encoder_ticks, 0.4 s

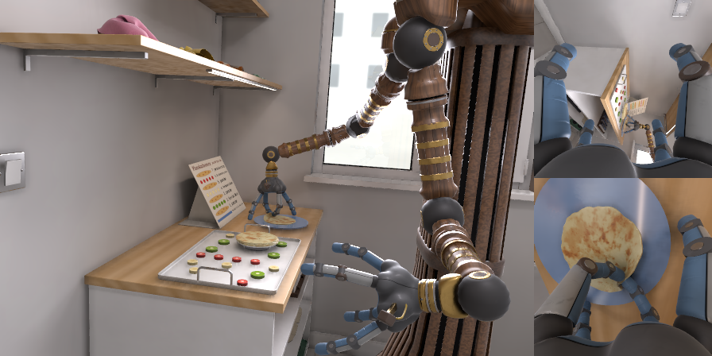R joints 75 60 -105 79 69 -76 56, 571 -525 27, -10 10 -99, 69 -71 -14, 0, tips 0 -9 165, 121 0 174, 0 10 165, -121 0 175. L joints 25 -14 64 96 88 -107 131, 239 560 143, 92 -31 -25, 39 62 68, 195, tips 0 110 179, 110 0 179, 0 -110 179, -110 0 179. Torso joints 518. Base. Camera 213 1417 512, 20 -97 -16, -98 -21 5
2906,2727,850,2943,2830,1187,2689,0,0,-9,165,121,0,174,0,10,165,-121,0,175,2337,1883,2776,3140,3045,836,3536,195,0,110,179,110,0,179,0,-110,179,-110,0,179,518,0,0,2048

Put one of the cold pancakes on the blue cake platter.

2902,2724,851,2933,2829,1190,2683,4,0,-12,163,139,0,163,0,11,162,-139,0,163,2337,1883,2776,3140,3045,836,3536,195,0,110,179,110,0,179,0,-110,179,-110,0,179,518,0,0,2048
